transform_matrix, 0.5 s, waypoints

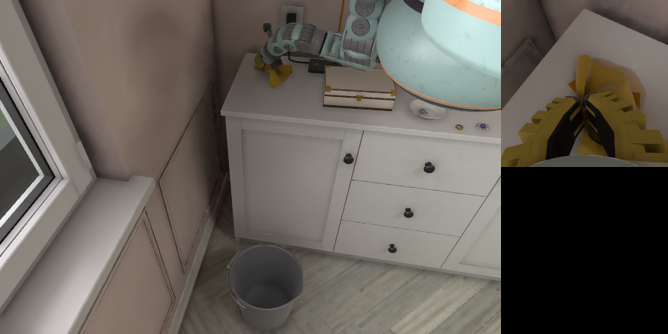R 677 1 846, 68 -11 -72, -10 -99 6, 3. Camera -332 725 1493, 61 -39 -69, -56 -83 -2
matrix: 0.726 -0.102 0.680 0.677 -0.034 -0.993 -0.113 0.001 0.687 0.059 -0.724 0.846; gripper: 0.003

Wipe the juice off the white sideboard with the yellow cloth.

matrix: 0.725 -0.090 0.683 0.685 -0.024 -0.994 -0.106 -0.004 0.689 0.061 -0.723 0.821; gripper: 0.006
